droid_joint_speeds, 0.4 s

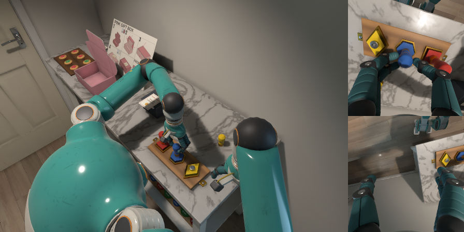R joints 154 99 -82 117 131 -114 -31, 330 -298 1141, 0 0 -100, 0 100 0, 126, tips 0 -75 146, 12 74 147, -12 74 147. L joints 118 47 -61 124 -74 98 -143, 344 31 964, -1 0 -100, -38 93 0, 27, tips 0 22 145, 12 -23 147, -12 -21 145. Torso joints 389. Base. Camera 89 -449 1702, 33 61 -72, 85 -52 -6

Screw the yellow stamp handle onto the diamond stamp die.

[0.00, 0.00, 0.00, 0.00, 0.00, 0.00, 0.00, 0.00, 0.000, 0.000, 0.000, 0.000, 0.000, 0.000, 0.000, 0.000, 0.000, 0.18, -0.01, 0.06, -0.30, 0.17, 0.13, 0.19, 0.61, 0.000, 0.022, 0.000, 0.000, -0.014, 0.000, 0.000, -0.021, 0.003, 0.000, 0.000, 0.000, 0.000]
